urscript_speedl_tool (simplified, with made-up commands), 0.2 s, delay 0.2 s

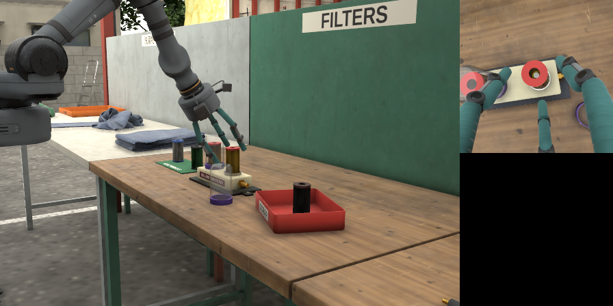R -5 241 1361, 46 84 29, 82 -28 -49, 82. Camera 357, 0 18 98, 100 0 0

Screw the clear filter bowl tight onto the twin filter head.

speedl(in_tool([-0.056, 0.027, -0.076, 0.28, -0.24, -1.50]), a=5)
rq_move(91)
